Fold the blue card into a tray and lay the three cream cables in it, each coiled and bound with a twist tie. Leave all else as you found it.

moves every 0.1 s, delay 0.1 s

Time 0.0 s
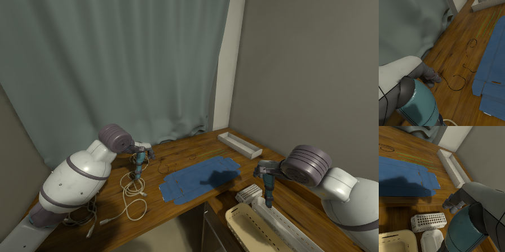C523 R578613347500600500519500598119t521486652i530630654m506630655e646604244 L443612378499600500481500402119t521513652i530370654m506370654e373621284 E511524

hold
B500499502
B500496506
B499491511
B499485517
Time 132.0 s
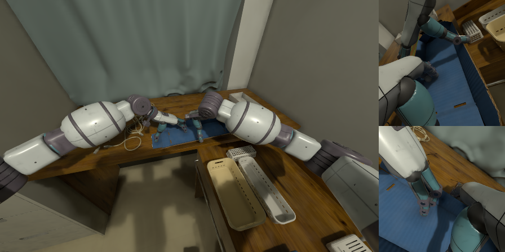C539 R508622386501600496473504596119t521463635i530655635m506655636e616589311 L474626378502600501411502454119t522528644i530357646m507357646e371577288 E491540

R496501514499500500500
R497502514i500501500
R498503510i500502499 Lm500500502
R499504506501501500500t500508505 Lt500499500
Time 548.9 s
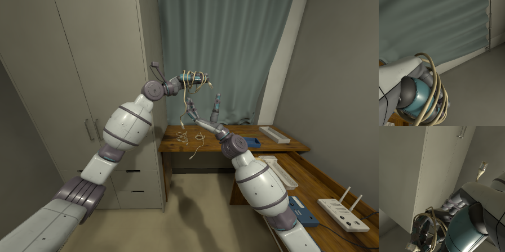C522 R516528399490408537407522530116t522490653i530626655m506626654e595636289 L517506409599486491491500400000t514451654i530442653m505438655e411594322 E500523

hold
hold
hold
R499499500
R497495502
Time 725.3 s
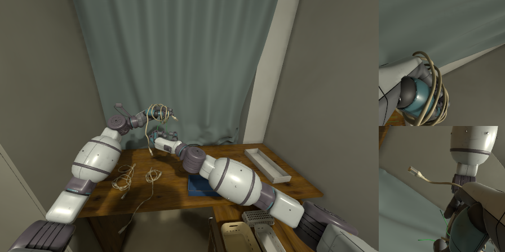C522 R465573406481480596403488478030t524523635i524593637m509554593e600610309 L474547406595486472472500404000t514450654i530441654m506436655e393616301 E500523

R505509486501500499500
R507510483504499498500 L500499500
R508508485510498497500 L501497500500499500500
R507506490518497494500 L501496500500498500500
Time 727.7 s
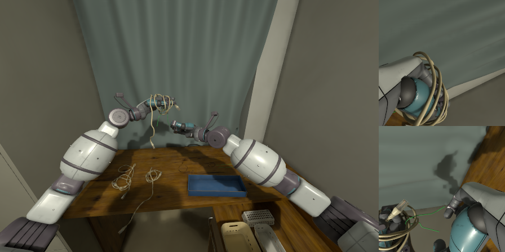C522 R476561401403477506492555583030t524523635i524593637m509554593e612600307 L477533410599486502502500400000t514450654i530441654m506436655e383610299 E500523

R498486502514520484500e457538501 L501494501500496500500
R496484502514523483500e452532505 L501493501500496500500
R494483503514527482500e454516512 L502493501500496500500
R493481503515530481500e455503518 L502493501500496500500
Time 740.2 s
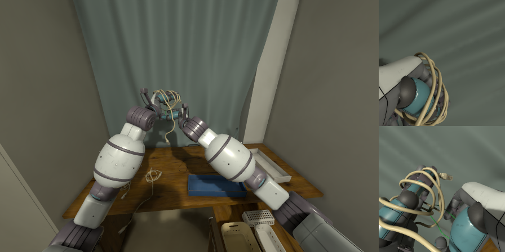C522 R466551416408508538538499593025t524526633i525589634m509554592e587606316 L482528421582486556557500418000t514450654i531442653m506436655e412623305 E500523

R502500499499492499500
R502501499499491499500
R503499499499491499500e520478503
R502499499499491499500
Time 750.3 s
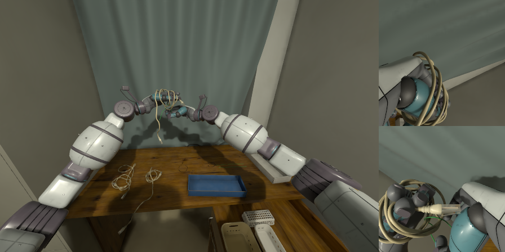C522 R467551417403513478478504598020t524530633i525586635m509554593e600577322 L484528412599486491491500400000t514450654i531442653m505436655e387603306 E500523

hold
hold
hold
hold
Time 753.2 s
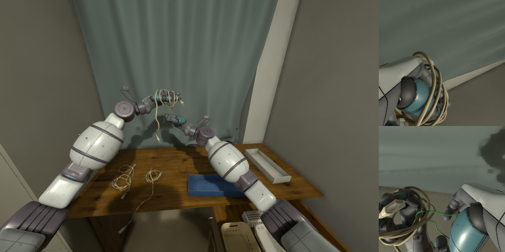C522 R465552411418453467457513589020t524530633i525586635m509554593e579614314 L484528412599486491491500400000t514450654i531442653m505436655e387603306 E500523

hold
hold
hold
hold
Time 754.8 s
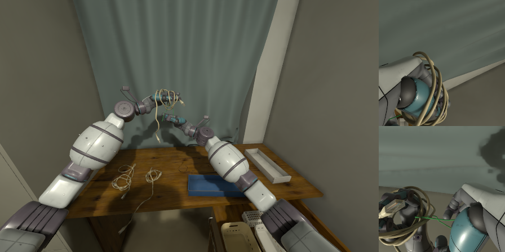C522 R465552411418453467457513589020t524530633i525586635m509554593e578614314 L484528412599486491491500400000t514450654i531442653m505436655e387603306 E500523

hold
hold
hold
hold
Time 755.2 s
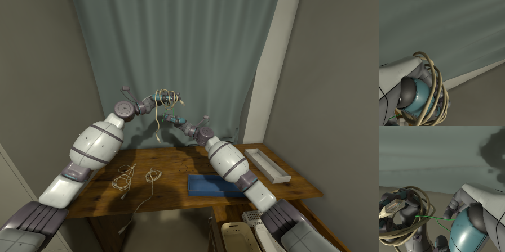C522 R465552411418453467457513589020t524530633i525586635m509554593e578614314 L484528412599486491491500400000t514450654i531442653m505436655e387603306 E500523

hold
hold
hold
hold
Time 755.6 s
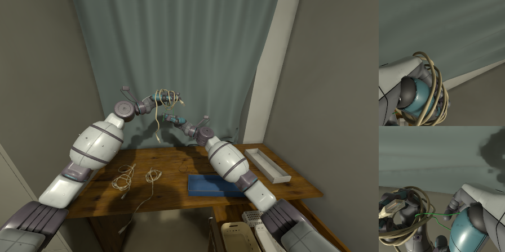C522 R465552411418453467457513589020t524530633i525586635m509554593e578614314 L484528412599486491491500400000t514450654i531442653m505436655e387603306 E500523

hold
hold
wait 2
R500499500t500503500i500497500
R500498500t500505500i500495500
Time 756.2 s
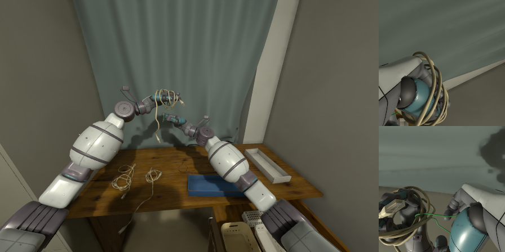C522 R465552411418453467457513589020t524530633i525586635m509554593e578614314 L484528412599486491491500400000t514450654i531442653m505436655e387603306 E500523

R499498500
Ri500495500
R500500500t500502500i500495500
Ri501495500
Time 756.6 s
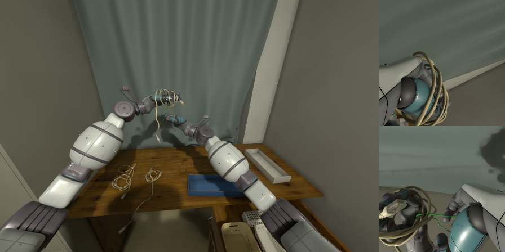C522 R465551411418453467457513589014t524534633i526582635m509554593e578614314 L484528412599486491491500400000t514450654i531442653m505436655e387603306 E500523

Rt500502500i501495500
Rt500503500i501495500
Rt500503500i500495500
Rt500504500i500495500
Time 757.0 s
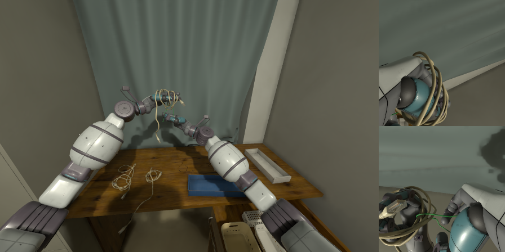C522 R465551411418453467457513589008t524537633i527575635m509554593e578614314 L484528412599486491491500400000t514450654i531442653m505436655e387603306 E500523

Rt500504500i500495500
Rt500504500i501495500
Rt500504500i501495500
Rt500505500
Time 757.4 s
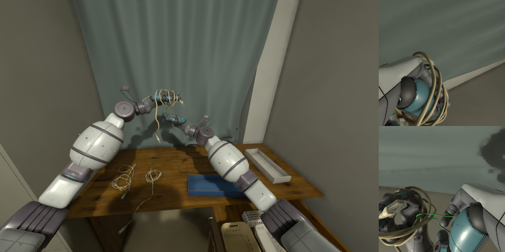C522 R465551411418453467457513589000t524541634i527569636m509554593e578614314 L484528412599486491491500400000t514450654i531442653m505436655e387603306 E500523

Rt500505500
Rt500505500i500499500
Rt500505500i500499500
Rt500505500i500496499
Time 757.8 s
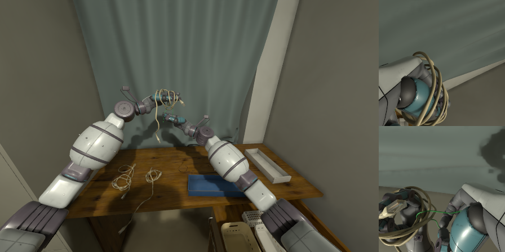C522 R465551411418453467457513589000t524547634i528566636m509554593e578614314 L484528412599486491491500400000t514450654i531442653m505436655e387603306 E500523

Rt500505500
Rt500505499
Rt501503498i501497498
Rt501507496i501493496m500500497
R500500500501501500500t502511493i502489493m500499496 L499500500
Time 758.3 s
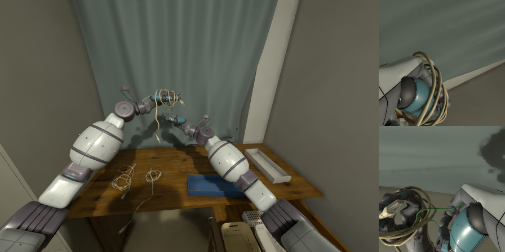C522 R465551411418453467457513589000t524550635i528565636m509554593e578614314 L484528412599486491491500400000t514450654i531442653m505436655e387603306 E500523

R500499499506510499500t502512493 L496499497501502498500
R500499499511519498500m500500496 L491497494503504495500
R500499498514524498500m500500496 L489497493503505493500
R499497497515524498500m500500496 L489496493503505492500
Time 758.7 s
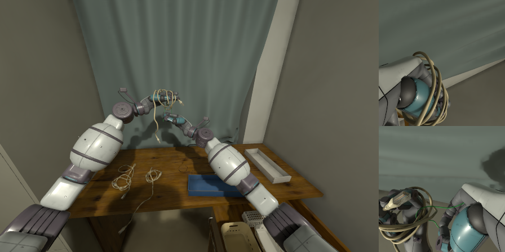C522 R465551411413457475469506595000t524550634i528565636m509554589e580616312 L482527411598483488488502401000t514450654i531442653m505436655e388605305 E500523

R499497497516524497500m500500496 L490497493503505492500
R500497497517523497500m500500496 L490497493503505492500
R501497497517523496500i502489493m500500496 L490497493503505493500t509481494i498508497
R500497497517522496500m500500496 L489497494504505493500t508483495i498507497
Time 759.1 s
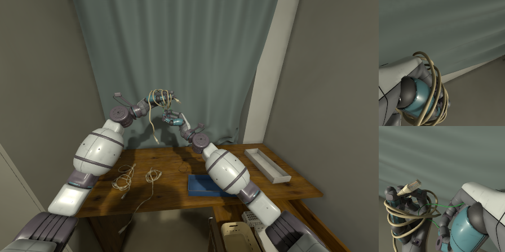C522 R464550411406465500507481598000t524550634i528565636m509554583e581621308 L477525407594472480481508402000t514450654i531442653m505436655e394612305 E500523

R500494497519521495500m500501497e480519490 L490496494504505493500e513510500
R499498497518521494500e470528486 L490498494503505493500t509481494i499508497
R499496496518521494500i496491494m500502499e481517492 L489497493503505492500t509483495i499507497
R499493495519520493500e491505497 L490497493503505492500
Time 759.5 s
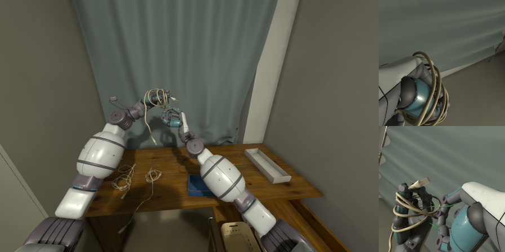C522 R464549411407471521533455583000t525551633i534563635m509555579e576626305 L472523404589464472476515404000t514450654i530442654m505436655e399616304 E500523

R501493495520519492500e491505498 L492497494503505493500
R501494495519519492500 L491496494503505493500
R500495495519519491500 L491498494503505493500
R499492494519518490500 L490496494503505493500
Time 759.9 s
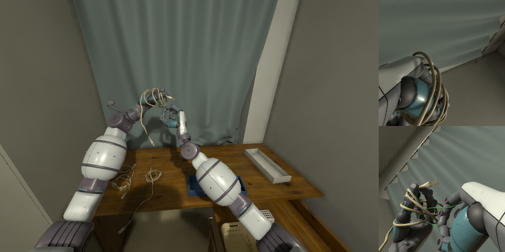C522 R465547410411473537545433559000t524551633i532564635m509556579e572629304 L468522401583457465472521406000t514450654i530442653m505437655e405620304 E500523

R499492494519518489500 L491496493503505493500
R500494494519518489500 L491497493503505493500
R500492494519518489500 L491497494503504493500
R499492494519517488500 L491497494503505494500
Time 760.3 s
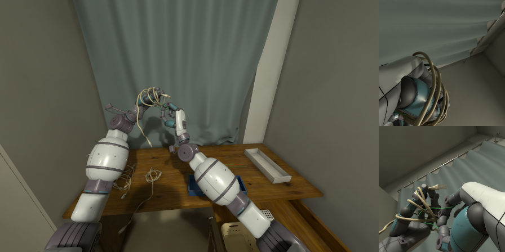C522 R465543408421474555543412520000t524551633i532564635m509556579e572628305 L463520398575450457468529410000t514450654i530442653m505437655e411623305 E500523

R499492494518517487500 L491497494503505494500
R500492494518518487500 L491496494503505493500
R499492493518518488500 L492497494502504493500
R499493494518518489500e502494504 L492497495502503494500
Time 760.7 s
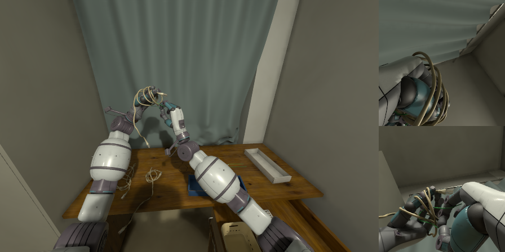C522 R465540406432471568526405486000t524551633i532564636m509556579e574626306 L459518395567445450465536413000t514450654i530442653m505437655e416624306 E500523

R497495495518519493500e496496503 L494497497500501497500
R497498497517521497500e488500502 L496498500497500499500
R495502499517522501500 L497499503495498500500
R495502500517522502500 L498499504494497501500
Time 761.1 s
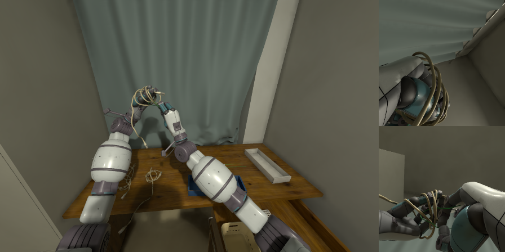C522 R465538405451458576509410457000t524551633i532564636m509556579e571625307 L457518395564442451466535413000t514450654i530442653m505437655e418625305 E500523

R495502500518522503500 L500498504494497502500
R496501500517521503500 L500499504494497502500
R497501500510514502500
L500500501498499501500
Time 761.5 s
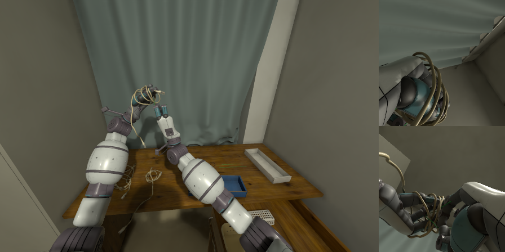C522 R465538405476438575496424436000t524551633i532564636m509556579e559627307 L457517396568439458469528409000t514450654i530442653m505437655e414626303 E500523

hold
hold
hold
hold
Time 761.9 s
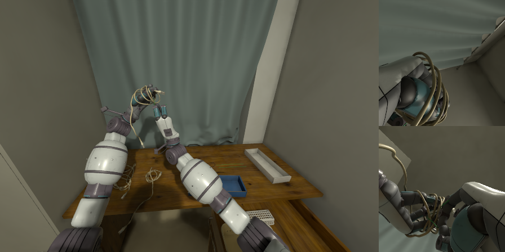C522 R465538405477438575495424435000t524551633i532564636m509556579e557628307 L457517397568439459469527409000t514450654i530442653m505437655e412626303 E500523

hold
hold
hold
hold
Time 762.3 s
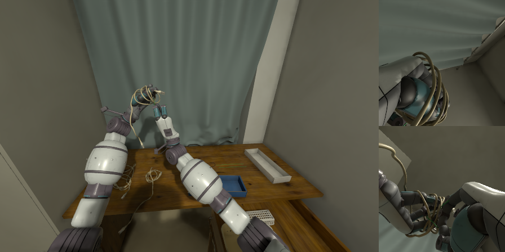C522 R465538405477438575495424435000t524551633i532564636m509556579e557628307 L457517397568439459469527409000t514450654i530442653m505437655e412626303 E500523

hold
R500500501502501500500 L500500500500499500500
R498501501507510501500t501510495i498491494 L500499502498498501500t509485496i500506498
R497501501513519501500t501509496i498492495e479495505 L500499504495497502500t508486496i500504498m501505497
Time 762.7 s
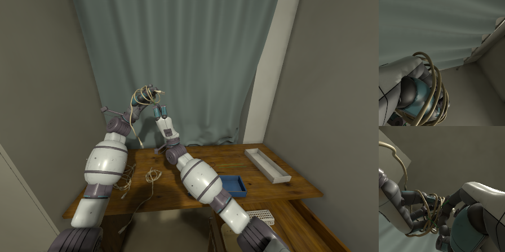C522 R465538405478437574495425435000t524551633i532564636m509556579e557627308 L457517397568439460469527409000t514450654i530442653m505437655e412626303 E500523

R494502500516523501500t502508496 L499499504493497502500t508487497i500504499m501505498
R495501501517524501500t503508496 L498499504493496502500t508489497i499503499
R495502501517525501500 L500498504493496503500m500505498
R496501501517525501500i500492495e482481513 L500498505493496503500t508490497i499502499e476493494
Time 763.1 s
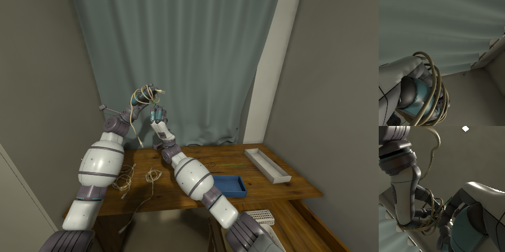C522 R464538404502420560471442424000t523551633i529564636m509556579e548625310 L457516399572438469474517405000t514450653i530442653m506436655e407626300 E500523

R496500501516524501500e491475518 L501498505493496503500e476492494
R497500502516524500500t503507496e496471520 L500498505493496503500t508490498e477492494
R496500502515525499500e498471519 L500498504493496502500e477491494
R497499502515525499500e498470518 L500498504494496502500
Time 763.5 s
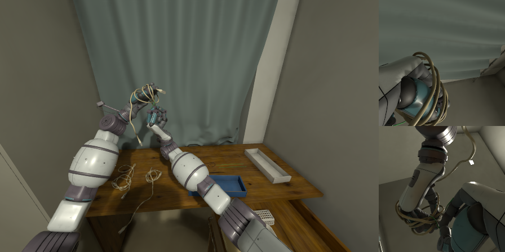C522 R463538404519410538447458426000t522551633i528564636m509556579e542615316 L457516401576438478478508403000t514450653i530442653m505436655e398623298 E500523

R497499501515525499500e500470517 L500498504494496503500t508491498
R497500502515525498500e499473514 L500498504493497503500
R498499502515525498500e501474513 L500498504493496503500
R498499502514523498500 L500499504494496502500
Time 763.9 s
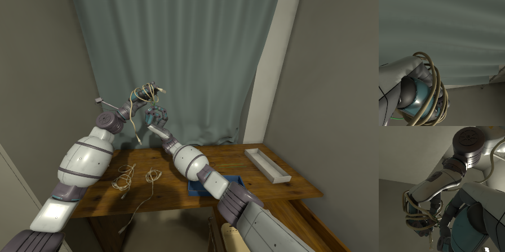C522 R462537403525403505419476446000t522551633i528564636m509556579e542603323 L457515404579439489483497402000t514449653i530441653m505436655e388618296 E500523

R499499501508515499500 L500499502496498501500
hold
R500500500500501500500
hold
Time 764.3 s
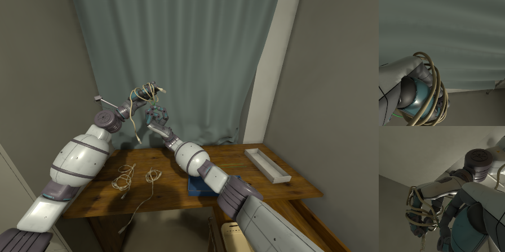C522 R461537403524403490411482459000t522551633i528564636m509556579e541598326 L457515405580440494486492401000t514449653i530441653m505436655e382614295 E500523

hold
hold
R500500499493491501500e503505498
R500499498487482503500
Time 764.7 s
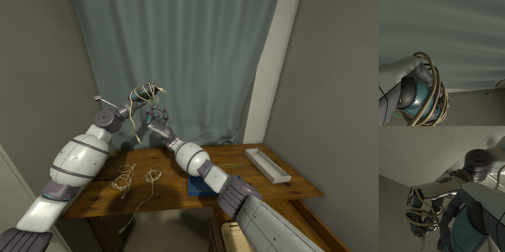C522 R462537403524403491411482458000t522551633i528564636m509556579e541598326 L457515405580440494486492401000t514449653i530441653m505436655e382614294 E500523

R501500498483479505500
R501499498482481506500 L500500500
R501500498480486507500e510528487
R501499498479493508500
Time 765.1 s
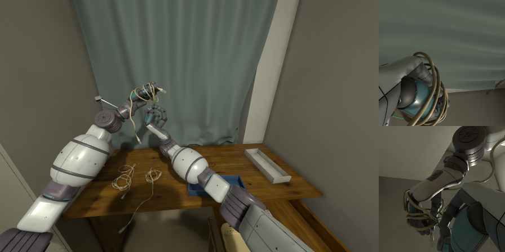C522 R462537404529406518425466443000t522551633i528564636m509556579e543605322 L457515405580440494486492401000t514449653i530441653m505436655e382614295 E500523

R500500498483505508500
R498500498488515506500
R497501500497521504500e486504496 L499499500499499501500
R497502501504524502500e491484509
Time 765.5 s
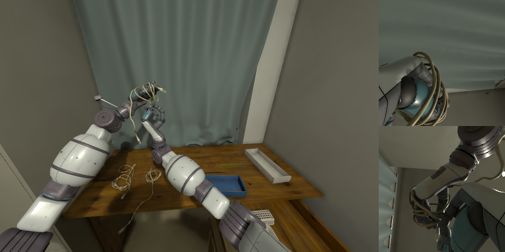C522 R462537404542418538427444459000t522551633i528564636m509556579e542617315 L457514405580440494486492401000t514449653i530441653m505436655e381614295 E500523

R498500503510525500500e493471517 L500499502498499501500
R499501503512525498500e493467518 L501501503498499501500
R500501503513524497500e494465518 L500500502497498501500
R499499502514524497500e493463517 L500498501497498501500
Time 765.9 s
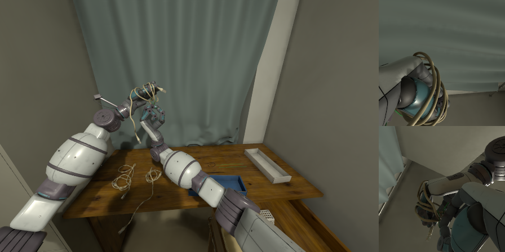C522 R462537403550414508416450480000t522551633i528564636m509556579e539608320 L457515406581441497488489401000t514449653i530441653m505436655e378611294 E500523

R499500502514523496500e491463516 L500498501497498501500
R498500502514523496500e491464514 L500499502496498501500
R500498502515523496500e491465512 L500498503496498502500
R500499502514523496500e492468510 L500500503496498502500
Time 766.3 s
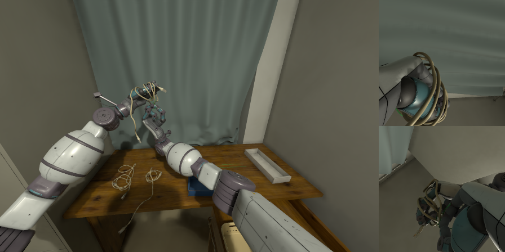C522 R461537403543412478410456497000t522551633i528564636m509556579e536592327 L458514406581442501490485402000t514449653i530441653m505436655e373606293 E500523

R500498503514523496500 L501499503496498502500
R500497502513522496500e497480506 L501498502496498502500
R500499501508514497500
R500500500503505499500 L499500500
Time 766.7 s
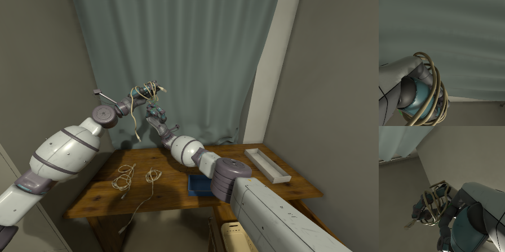C522 R460537402525418449410461519000t522551633i528564636m509556579e533581331 L458514408583444507493479402000t514449653i530441653m505436655e366598292 E500523

R500500500
hold
hold
hold
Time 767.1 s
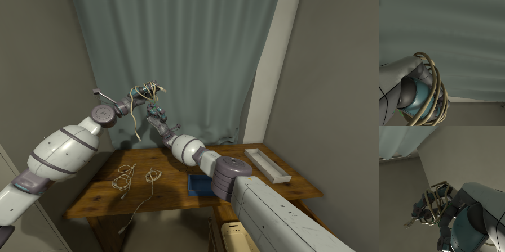C522 R460537402522419446411461522000t522551633i528564636m509556579e534580331 L457514408583445507494478403000t514449653i530441653m505436655e365596291 E500523

hold
R506489493499502498500 L505490493499501497500
R512479485498503495500 L509481487498502495500
R520472480498503494500 L513474482497503494500t508490498
R522468475498504492500e572490501 L516469478497504494500t508492498
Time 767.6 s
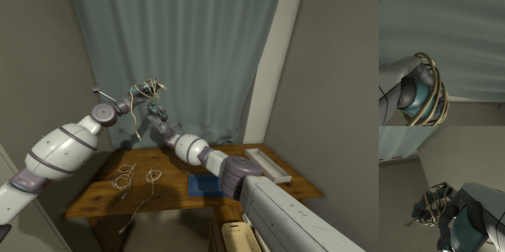C522 R462534400520418446410463524000t522551633i528564636m509556579e546580332 L459511406581442507492478403000t514449653i530441653m505436655e364593291 E500523

R522464472497505491500e574490497 L515466476497504493500
R519467474497504491500e562498493 L512468479497504493500t508490498
R515474479498504493500e545507490 L510476483497504494500t508489497i499503499
R512478483499503494500e534510490 L509480486498503495500t508490498
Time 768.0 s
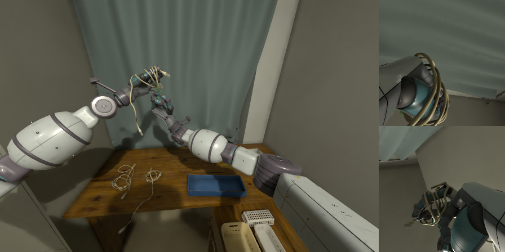C522 R470519390507414450408474530000t522551633i528564636m509556579e573578331 L464496397575434505484475405000t514450653i530442653m505436655e355576290 E500523

R512477485500504494500e531507491 L507479487498502496500t508491498i500502499
R513477486504507492500e530501492 L507479487498502496500t508489497i500503499
R511480488510511490500e527495493 L506482488498501496500t508490497i500502499
R508485494516514488500e519492496 L503487493499500497500t508491498
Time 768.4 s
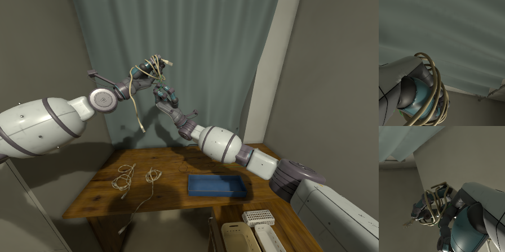C522 R474509382496414449409482537000t522551633i528564636m509556579e586581327 L468487391570428505479473406000t514450653i530442653m505436655e350555287 E500523

R504490499519516488500e512491497 L499492497500498498500
R501494503520517488500e509492499 L497496501499498499500
R500492502521516488500e509490499 L497493500499498499500
R502492501521516488500e509490500 L498495498499498498500
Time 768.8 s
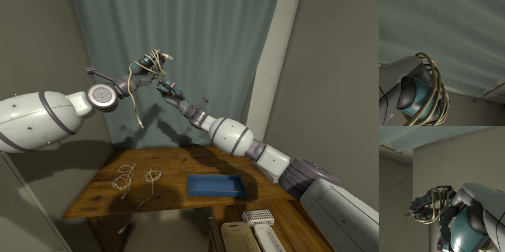C522 R475505380470432433416486552000t522551633i528564636m509556579e592578326 L468483389567426506479473406000t513451654i530442653m505436655e348548286 E500523

R503490500522516489500e509488499 L499493497500497498500
R503490499522515489500e509488499 L499493497500497498500
R502491499522515489500e509488499 L499493498
R502492500522515489500e510489498 L498496500499498499500
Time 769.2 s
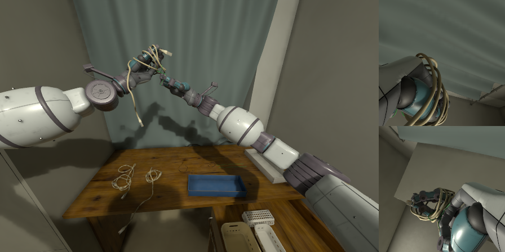C522 R475503380448457426425482564000t522551633i528564636m509556579e595574326 L467481388565424509481473405000t513451654i530442653m505436655e348542284 E500523

R501490500522515489500e509488498 L497494499500497498500
R501490499522515489500e509489498 L498494498500497498500
R502492498522515490500e508491498 L499495498499498498500
R502490499523515490500e508490498 L499494498499498499500
